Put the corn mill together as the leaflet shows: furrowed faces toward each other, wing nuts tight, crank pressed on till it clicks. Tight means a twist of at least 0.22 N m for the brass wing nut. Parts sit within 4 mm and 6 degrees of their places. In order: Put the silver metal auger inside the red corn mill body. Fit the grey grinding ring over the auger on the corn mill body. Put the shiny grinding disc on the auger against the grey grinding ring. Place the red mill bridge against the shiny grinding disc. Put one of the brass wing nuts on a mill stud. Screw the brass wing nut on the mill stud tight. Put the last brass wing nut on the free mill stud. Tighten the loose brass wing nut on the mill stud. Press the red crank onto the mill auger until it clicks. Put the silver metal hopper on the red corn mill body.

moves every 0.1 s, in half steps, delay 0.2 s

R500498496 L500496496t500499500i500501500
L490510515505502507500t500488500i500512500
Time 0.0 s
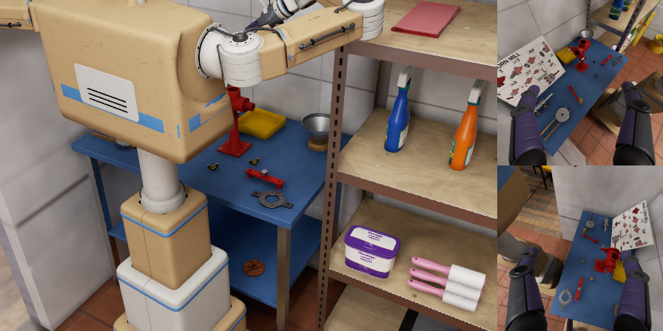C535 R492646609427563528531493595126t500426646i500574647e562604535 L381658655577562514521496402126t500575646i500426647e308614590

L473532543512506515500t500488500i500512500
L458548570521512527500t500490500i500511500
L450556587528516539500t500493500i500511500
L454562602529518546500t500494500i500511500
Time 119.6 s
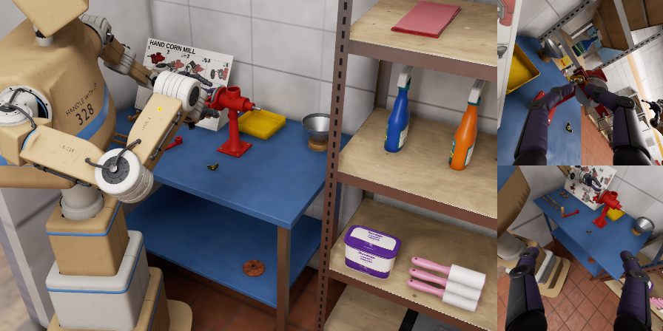C535 R458674545486563576597493523126t500426646i500574647e437654456 L459728700586500450476413458016t500515645i500483646e382691683

hold
R496492498 L496490498e504498498
R496478498e502480502 L496476498e508486497
R496462498e502464502 L498462496e511470495
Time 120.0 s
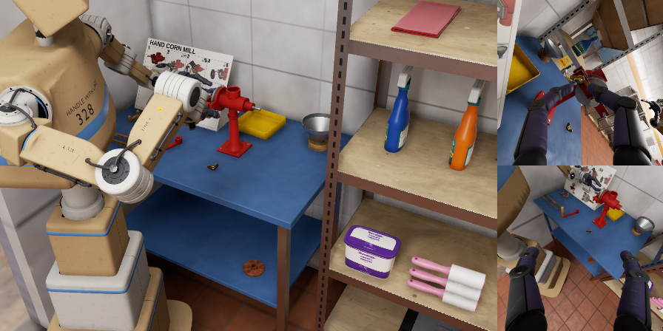C535 R459674545486563576597493523126t500426646i500574647e437654456 L459728700586500449476413458021t500519646i500481646e382691683

R496450498e502452502 L498448496e506458497
R496444498e502448504 L498440496e500454502
R498450498e502452504 L496448498e502458500
R498458498e502458502 L496456498e506462497
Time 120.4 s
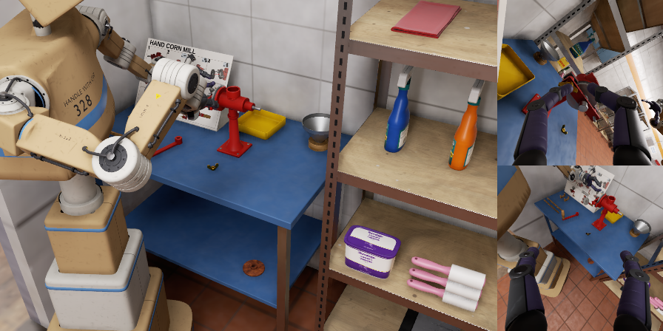C535 R458666545486563576597493523126t500426646i500574647e437647456 L459720700586501449476413458022t500519646i500481646e383685682

R496458498e502458502 L498454496e508462497
R496458498e500460502 L498456496e508462497
R496460498e500460502 L496460498e511464495
R496474498e500470502 L496472498e515470492
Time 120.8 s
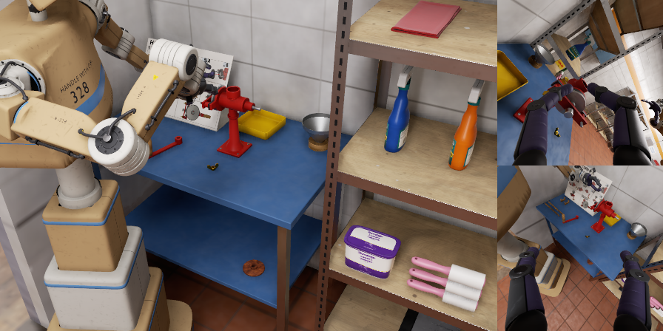C535 R459656545486563576597493523126t500426646i500574647e437637456 L459710700586500449476413458022t500519646i500481646e383676682

Le513484493
L498494496
hold
hold
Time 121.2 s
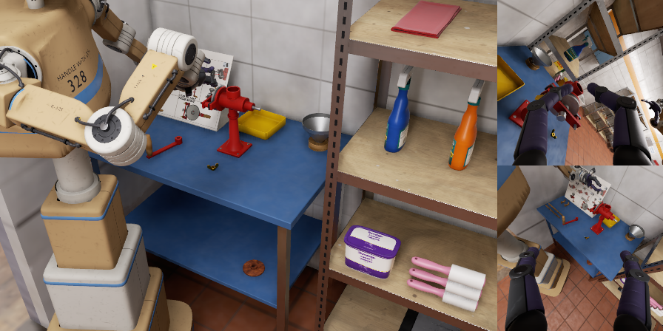C535 R458652545486563576597493523126t500426646i500574647e437631456 L459706700586500449476413458022t500519646i500481646e385670681

hold
B498501499
B489505497
B478510495
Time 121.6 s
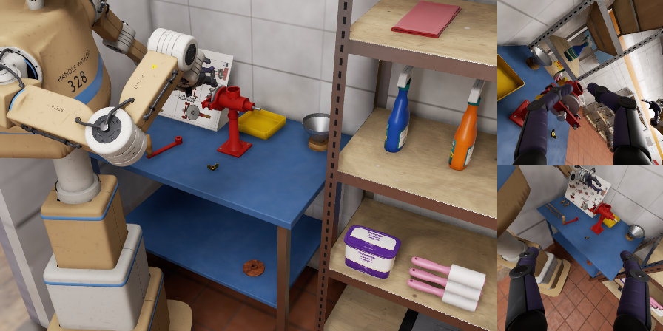C535 R458652545486563576597493523126t500426646i500574647e437631456 L459706700586500449476413458022t500519646i500481646e385670681

B473512493
B477509494
B487505497
hold
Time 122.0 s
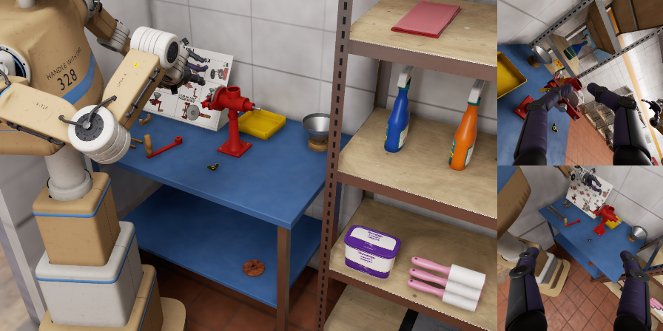C535 R449652548488563577597493521126t500426646i500574647e428631459 L452706703585500448475413458022t500519646i500481646e379670685

R515502490
hold
hold
hold
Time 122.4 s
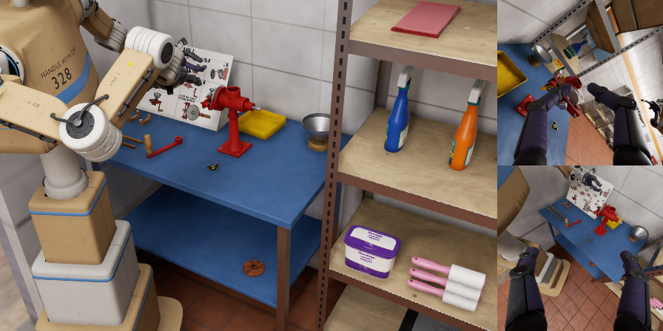C535 R449652548487563577598494521126t500426646i500574647e424631460 L452706703585501448475413458022t500519646i500481646e377670686

hold
hold
hold
hold
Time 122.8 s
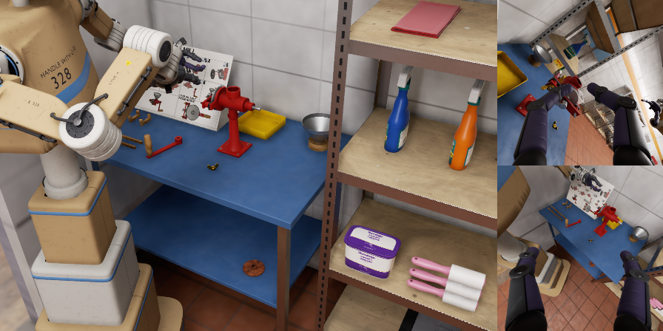C535 R447652549488563577597493521126t500426646i500574647e424631460 L451706704585500448475413458022t500519646i500481646e377670686

L485502490499500508500t500507500i500493500
L474510481498500516500t500517500i500483500
L474516467498500518500
L479518455496498518500
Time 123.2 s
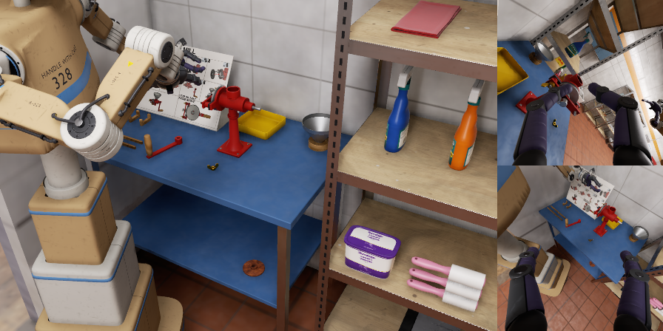C535 R448652548488563577598493521126t500426646i500574647e424631460 L450707703585504448479411459029t500524646i500478646e375670687

L481520450496498518500t500503500e474452535
L484520448496500518500e485438541
L488522448496498518500
L490524449498498518500
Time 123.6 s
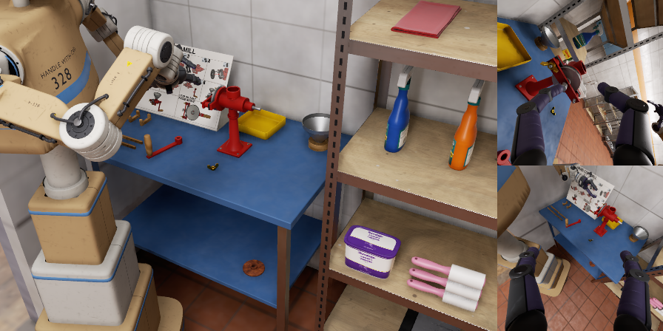C535 R448652548488563577598493521126t500426646i500574647e424631460 L446712694584515448492408461055t500536646i500464646e368663692

L491528441498498522500
L492534427495496526500
L494542409496494532500
L495548397496494538500
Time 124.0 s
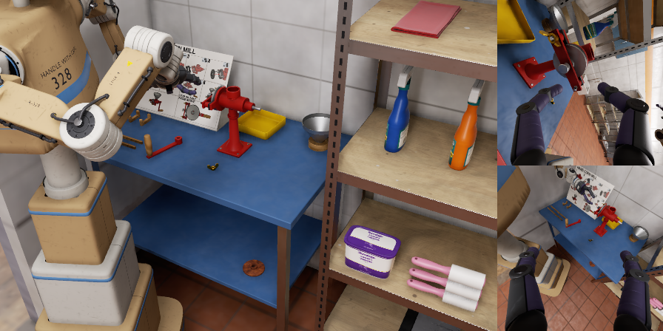C535 R448652549488563577598493521126t500426646i500574647e424631460 L444719682583526450507407463055t500536646i500464646e369651699

L500552389495490542500
L505554386495488544500
L509554384495486548500
L514550393496484550500
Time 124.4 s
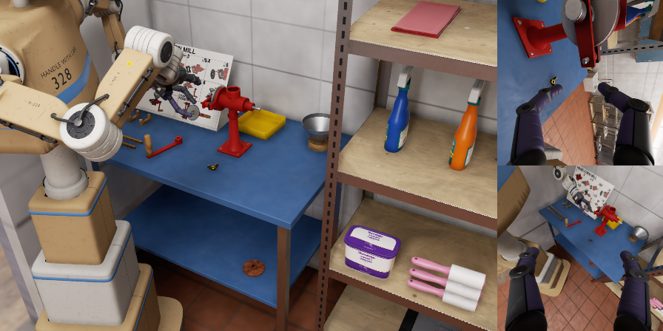C535 R448652548488563577598493521126t500426646i500574647e424631460 L444731660576546455535412469056t500536646i500464646e372646701

L519546405498480550500
L521542416501478548500
L519534434503478545500
L520526450504478539500
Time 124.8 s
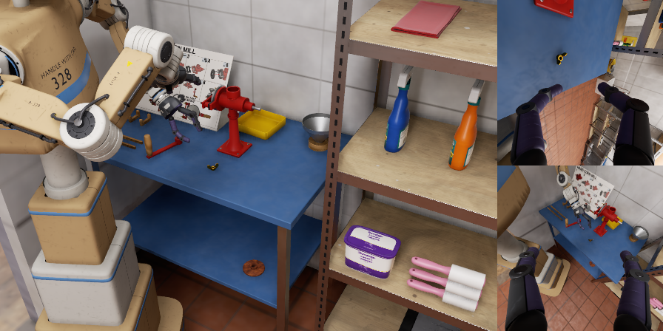C535 R448652548488563577598493521126t500426646i500574647e424631460 L447744637561570463568430478056t500536646i500464646e377654697

L520522462504478537500
L521520472504478537500
L522514482506478535500
L523512489506476533500
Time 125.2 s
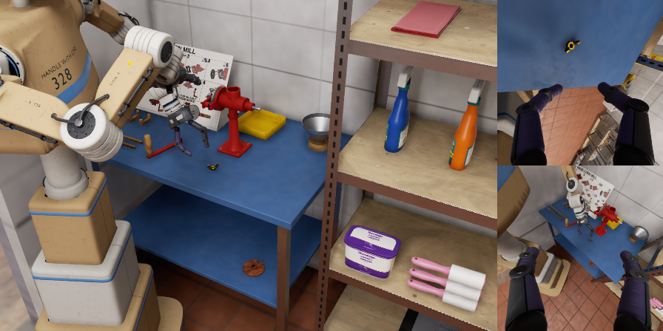C535 R448652548488563577598493521126t500426646i500574647e424631460 L451751628545585473587452490056t500536646i500464646e387665689

L524510501508474533500
L527510509510472537500
L528508523514470538500
L526508535516470538500
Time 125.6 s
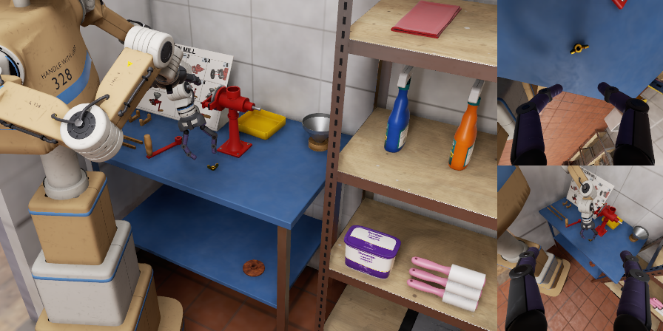C535 R448652548488563577598493521126t500426646i500574647e424631460 L457754627527595485596474506056t500536646i500464646e400670678

L518506534513474532500
L507506525510480521500
L502504518509488513500
L499502512507492509500
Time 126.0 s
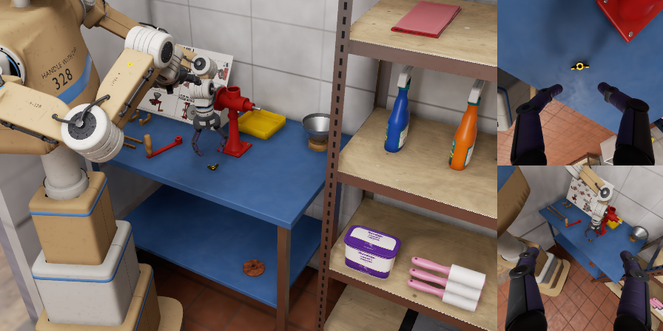C535 R448652548488563577598493521126t500426646i500574647e424631460 L462756634505600497597496524056t500536646i500464646e415669665

hold
hold
hold
hold
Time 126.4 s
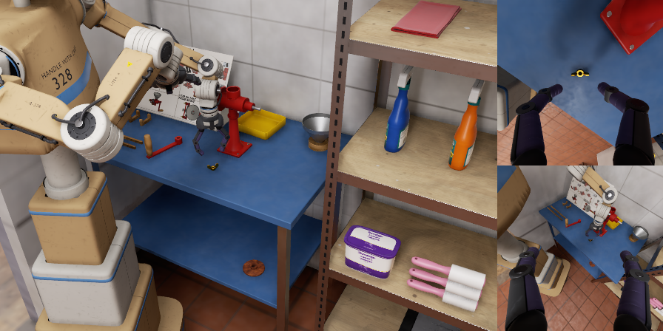C535 R448652548488563577598493521126t500426646i500574647e424631460 L462757636500600501596500529056t500536646i500464646e419668661

hold
L496498500
hold
L498498502
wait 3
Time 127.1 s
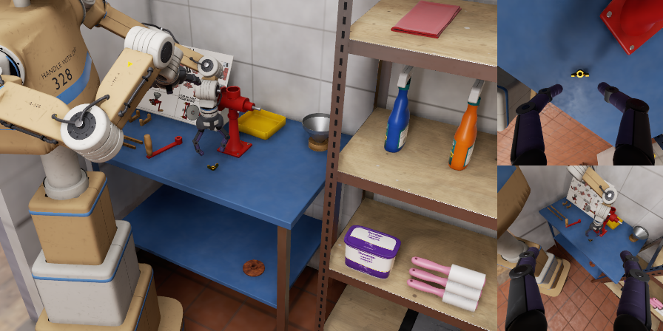C535 R448652548488563577598493521126t500426646i500574647e424631460 L462758636500600501596500529056t500536646i500464646e419668661

L496520500
L496544500498502500500
L496552498
L496546498
L496536500
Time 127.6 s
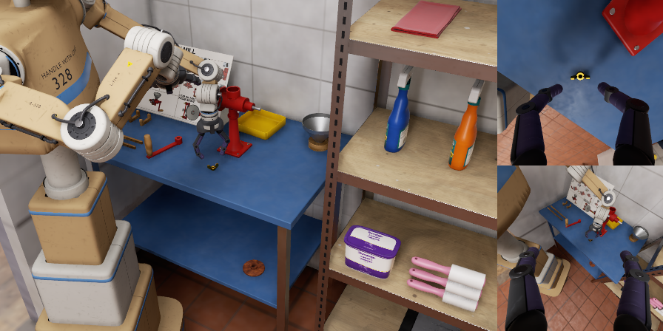C535 R448652548488563577598493521126t500426646i500574647e424631460 L462763636499600500596501528056t500536646i500464646e419669659

L498526500
L498512500
L498502500500500498500
hold
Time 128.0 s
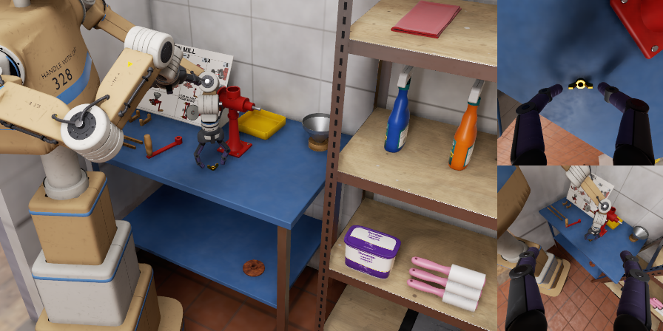C535 R448652548488563577598493521126t500426646i500574647e424631460 L462772636499600500596501528056t500536646i500464646e420671653

L496496500t500494500i500506500
Lt500488500i500512500
Lt500488500i500512500
Lt500490500i500511500
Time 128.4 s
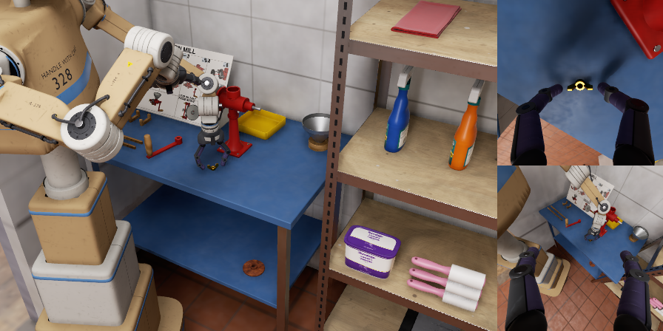C535 R448652548488563577598493521126t500426646i500574647e424631460 L462773636500600500596500528053t500535646i500465646e420671653

Lt500497499i500505499
Lt500493497i500512496
Lt500488495i500520493
Li500518494
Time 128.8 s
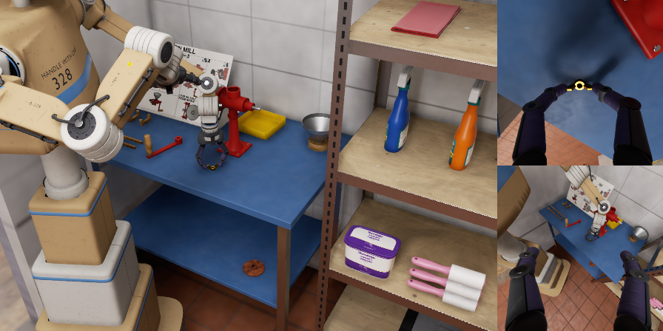C535 R448652548488563577598493521126t500426646i500574647e424631460 L462773636500600500596500528037t500527646i500473647e420671653

Lt500486496i500519494
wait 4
L496494500
hold
hold
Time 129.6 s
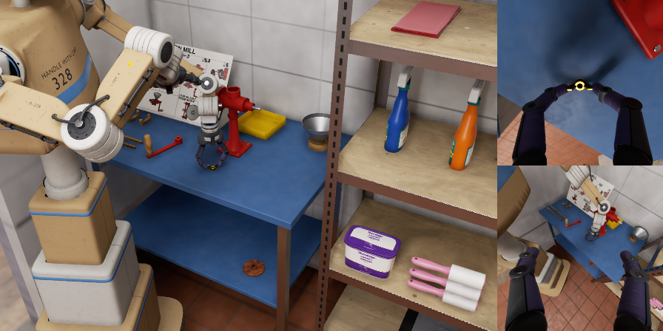C535 R448652548488563577598493521126t500426646i500574647e424631460 L462773636500600500596500528035t500526646i500474646e420671653

hold
L498468500
L498442500
L496440502
L496454500
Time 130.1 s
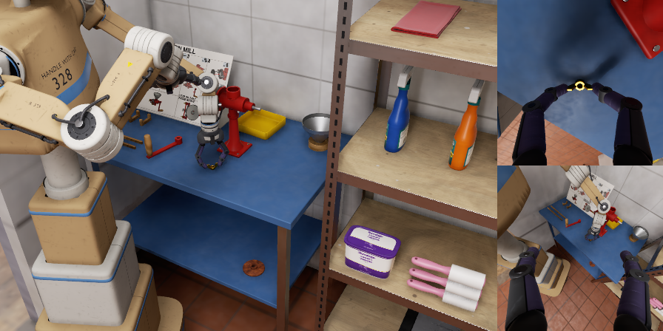C535 R448652548488563577598493521126t500426646i500574647e424631460 L462770636500600500596500528035t500526646i500474646e419671655

L496472498
L496488500
hold
hold
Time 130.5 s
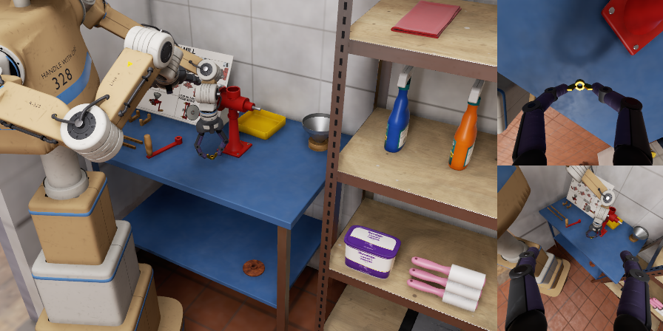C535 R448652548488563577598493521126t500426646i500574647e424631460 L462761636500600500596500528035t500526646i500474646e419669660

L490482501496488496500
L483468504493472489500
L473460511490458485500
L462456518484448484500
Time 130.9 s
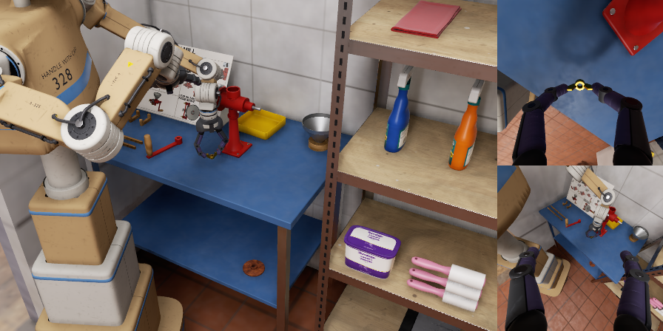C535 R448652548488563577598493521126t500426646i500574647e424631460 L462759636501600499595499532035t500526646i500474646e417669662

L453454525478440481500
L446452530472432481500
L444456534468430482500
L444458534464430484500
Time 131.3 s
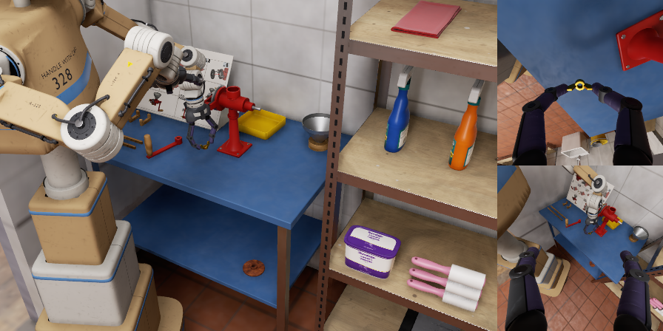C535 R448652548488563577597493521126t500426646i500574647e424631460 L455751640516598491576494564035t500526646i500474646e402669678

L452462531463438486500e410430566
L458466530463444488500
L465472528463450490500
L467474526463452490500
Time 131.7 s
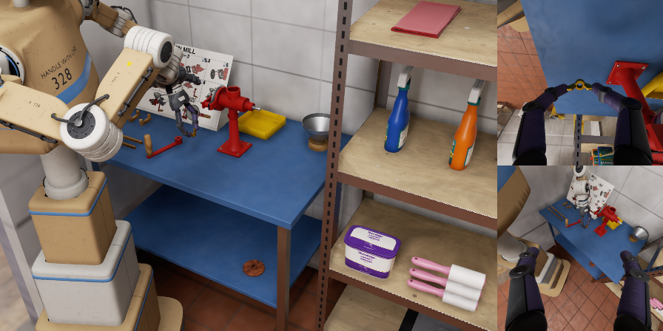C535 R448652549488563577597493521126t500426646i500574647e424631460 L444742647534592480535507593035t500526646i500474646e380658695

L469476527463454492500
L471478527460454494500
L470480531453452493500
L470480533446448494500e499464508
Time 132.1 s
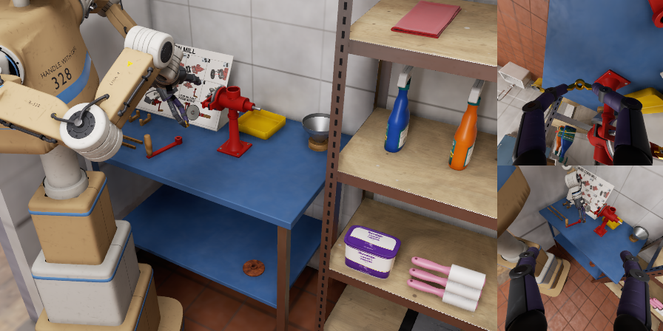C535 R448652548488563577598493521126t500426646i500574647e424631460 L438737653548583471501532595035t500526646i500474646e371642702

L474478537438446497500e500480504
L477480540432446496500e486506498
L481484540428448498500e460528494
L488486537423452502500e441550485
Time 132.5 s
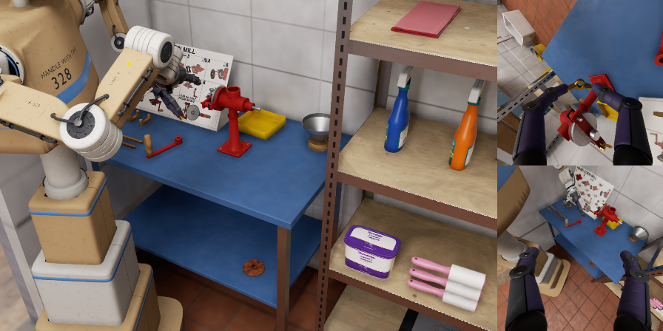C535 R448652548488563577598493521126t500426646i500574647e424631460 L433732660562568462470566569035t500526646i500474646e371634704

L492488535419456503500
L500490532417462505500
L511494529415468507500
L519496524415472507500
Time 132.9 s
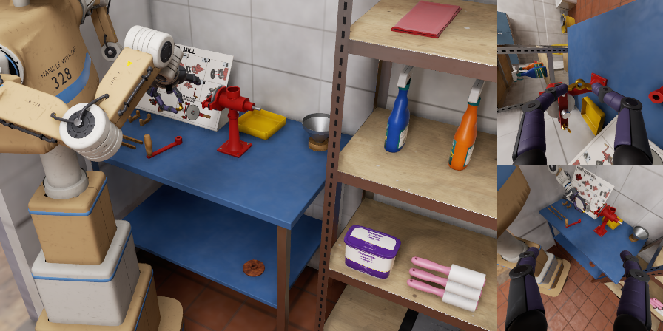C535 R448652549488563577598493521126t500426646i500574647e424631460 L431729668576546454453588510035t500526646i500474646e361642701

L528500519413478508500
L535502512417484509500
L540502502427490508500
L537500496441494505500
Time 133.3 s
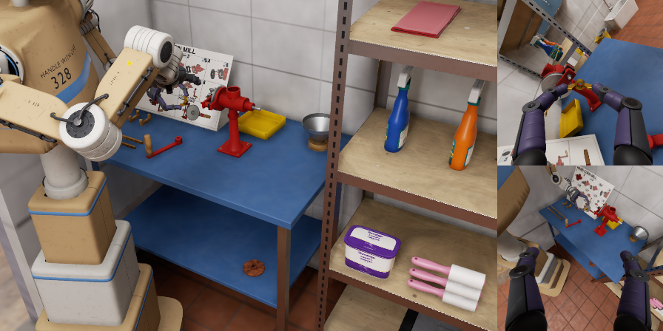C535 R448652548488563577598493521126t500426646i500574647e424631460 L436728674584519449452569446035t500526646i500474646e352661691

L527500493461498504500
L519500494477498504500
L511498495488500503500
hold
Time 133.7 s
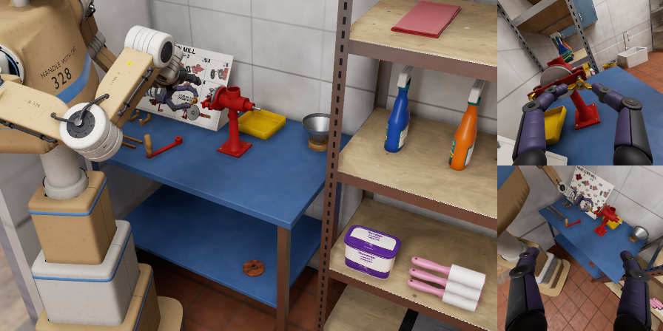C535 R448652548488563577598493521126t500426646i500574647e424631460 L444728674586500449453536419035t500526646i500474646e359675681

L498498498
hold
hold
L498496498500500500500
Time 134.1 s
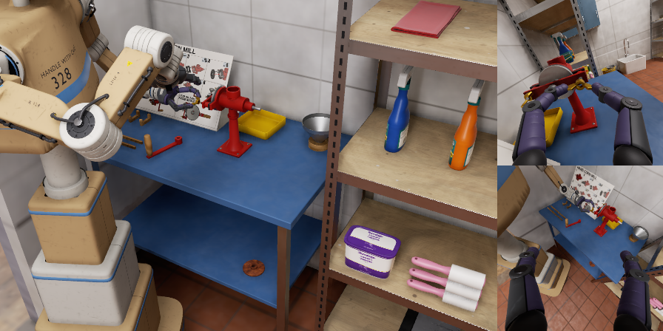C535 R448652548488563577598493521126t500426646i500574647e424631460 L445729673586498449452531418035t500526646i500474646e360676680

hold
L500496496
L505496492
L507496489500500502500
L507496491
L509496491
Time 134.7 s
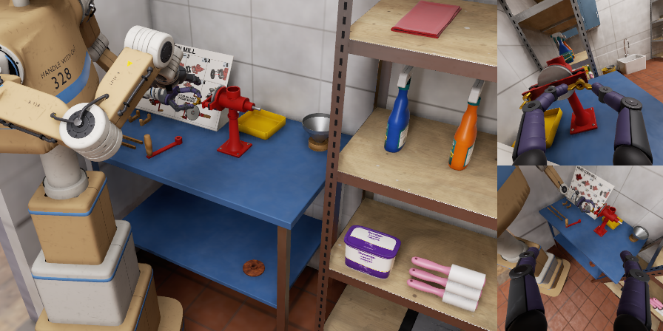C535 R448652548488563577598493521126t500426646i500574647e424631460 L447728673586498449452530418035t500526646i500474646e361676680

L513496491
L511496491
hold
hold
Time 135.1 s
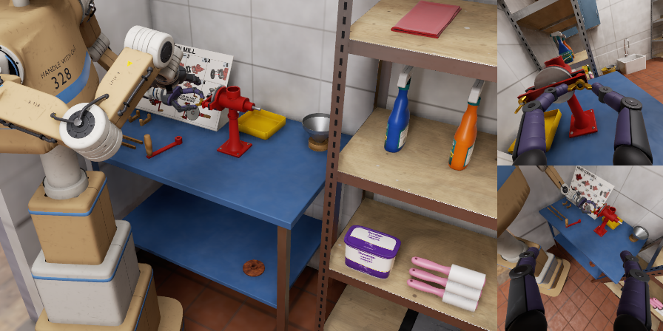C535 R448652548488563577598493521126t500426646i500574647e424631460 L449728671586499449452530417035t500526646i500474646e361676680

hold
L500496496541500476500
L500496496582500453500
L500496496595500446500
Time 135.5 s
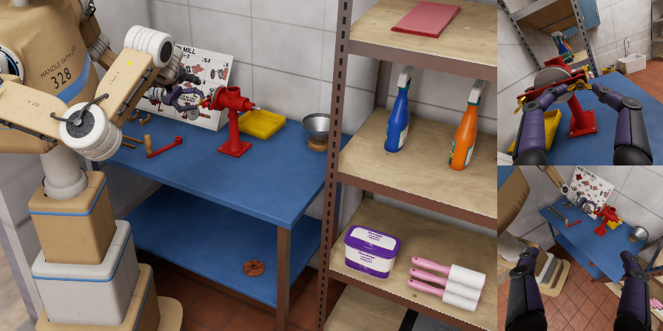C535 R448652549488563577598493521126t500426646i500574647e424631460 L449728671586499449453534419035t500526646i500474646e362676680

L500496496597500444500
L500496496599500445500
L500494496592500448500
L496494500556502466500
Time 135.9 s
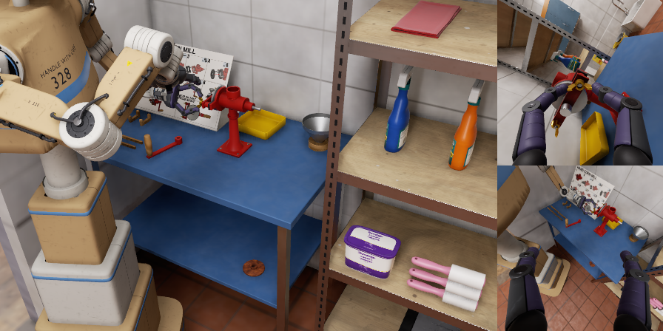C535 R448652549488563577598493521126t500426646i500574647e424631460 L449728671586499449480592466035t500526646i500474646e364676680

L492496501519502488500
L492496501
hold
hold
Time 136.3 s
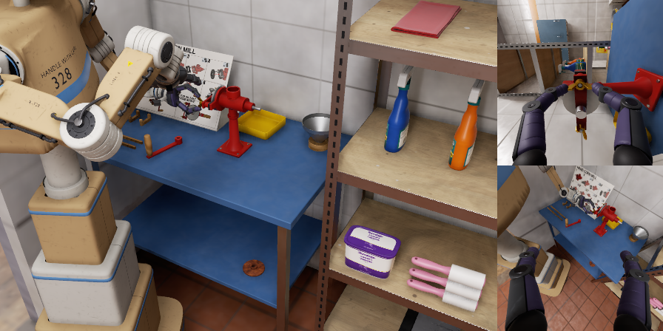C535 R448652548488563577598493521126t500426646i500574647e424631460 L449728671585500448499600499035t500526646i500474646e365677680

L496496498t500493498i500510497
L498496496t500499500i500499500
L501490494502498498500t500502500i500498500
L506482497504498498500t500504500i500496500
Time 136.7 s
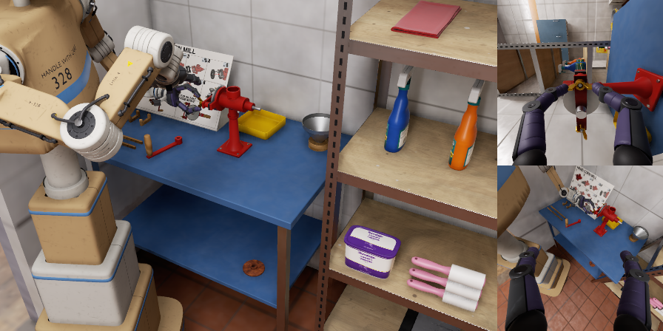C535 R448652548488563577598493521126t500426646i500574647e424631460 L449728671585500448499600499036t500527646i500474646e365677680

L515468514t500509499i500490500
L523456531t500521499i500479500
L521446532t500533498i500469500
L511440523t500536499i500464500
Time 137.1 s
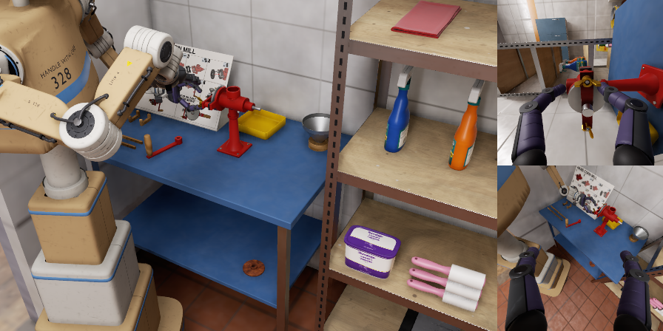C535 R448652548488563577598493521126t500426646i500574647e424631460 L451724673586500449500600501053t500537646i500467646e365674683

L501440508t500523500
L493442493t500507501i500486499e492452535
L488450483t500500501
L487458474t500499500
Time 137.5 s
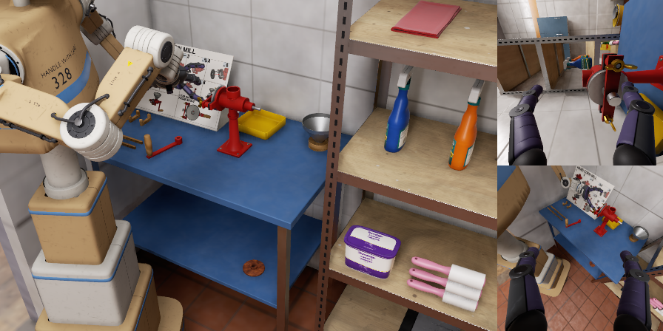C535 R448652549488563577598493521126t500426646i500574647e424631460 L454712677586501449499600501126t500576646i500429647e363665690

L483470470
L479478468500500498500
L480492466
L480504466
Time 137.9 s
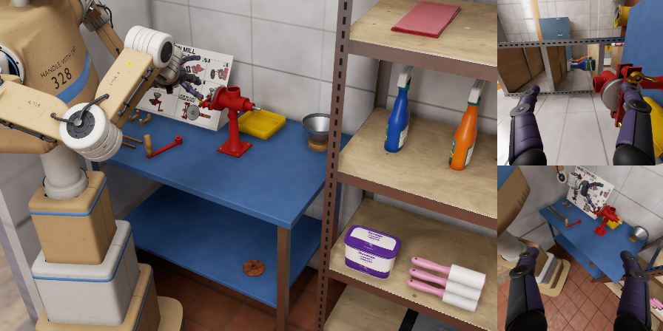C535 R448652548488563577598493521126t500426646i500574647e424631460 L451705672586501449499600501126t500575646i500426646e362655696

L481518468
L487528476
L493534491
L501534506
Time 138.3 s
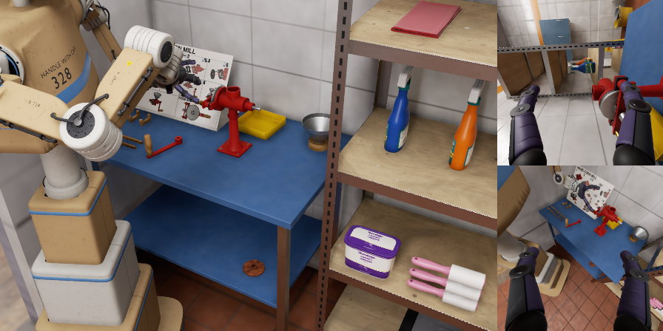C535 R448652548488563577598493521126t500426646i500574647e424631460 L448707666586500449500600501126t500573647i500426647e360655696

L508528517t500504499
L513518526
L517504530t500504499
L517490532t500503499
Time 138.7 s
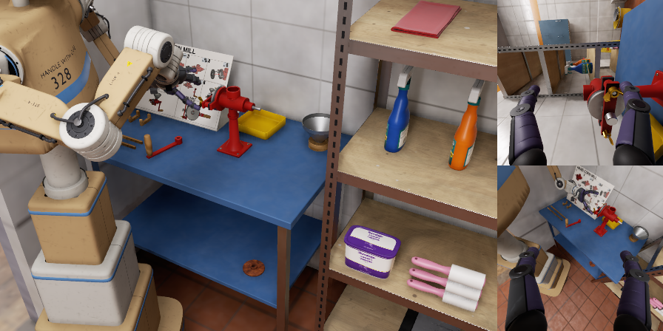C535 R448652548488563577598493521126t500426646i500574647e424631460 L449714668586500449500600500126t500573647i500426647e360663692

L513476526
L510466517
L504460504t500498500
L495458491t500496501
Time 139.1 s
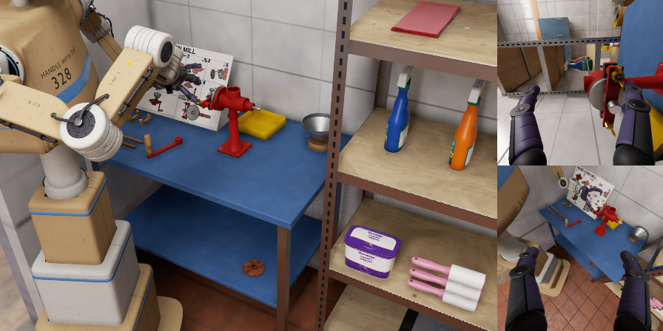C535 R448652549488563577598493521126t500426646i500574647e424631460 L452712674586500449500600500126t500579645i500426647e362664691

L488464481t500495501
L483474470t500495502
L480486466t500495502
L478502463
